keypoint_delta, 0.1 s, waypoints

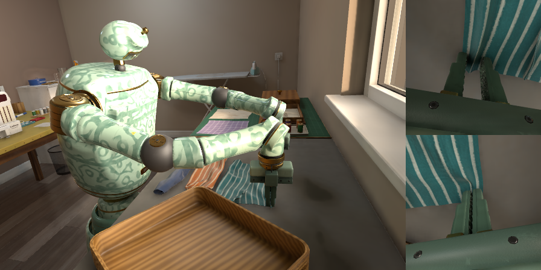R 158 440 649, -1 100 3, 98 1 -20, 2. L 224 440 879, 0 100 -2, -92 0 39, 20. Base. Camera 454, -3 33 95, 100 8 0

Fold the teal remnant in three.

R500503499495499502504500500 L501504500501499499493500503 B500500500
